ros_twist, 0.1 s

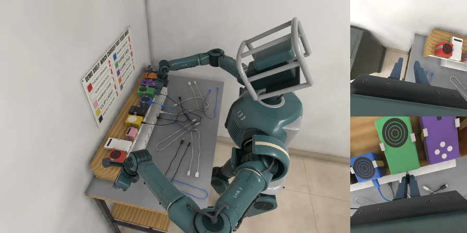R 587 -383 141, 23 -1 -97, -3 -100 0, 8. L 533 323 280, 52 0 -85, 0 -100 0, 30. Base. Camera 218 692 1060, 17 -69 -71, -97 -23 -1

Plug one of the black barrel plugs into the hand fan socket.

right_twist: {linear: {x: 0.027, y: -0.001, z: 0.000}, angular: {x: 0.00, y: 0.00, z: 0.00}}
right_gripper: {position: 0.000}
left_twist: {linear: {x: 0.000, y: 0.000, z: 0.000}, angular: {x: 0.00, y: 0.00, z: 0.00}}
left_gripper: {position: 0.030}
cmd_vel: {linear: {x: 0.000, y: 0.000}, angular: {z: 0.00}}
